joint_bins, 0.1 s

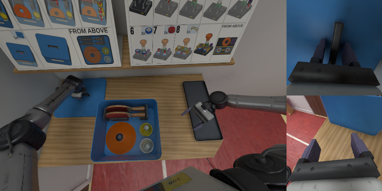R joints 16 90 -62 128 144 -49 65, 220 -281 959, -21 89 -41, 97 23 0, 78. L joints 70 26 -98 55 64 -72 -70, 657 297 832, 11 32 -94, 95 -32 0, 42. Torso joints 393. Base. Head -21 67. Camera 215 -21 1518, 37 -14 -92, -35 -94 0

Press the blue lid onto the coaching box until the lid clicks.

128 128 128 128 128 128 128 211 128 128 128 127 128 128 128 20 128 128 128 128 128 128
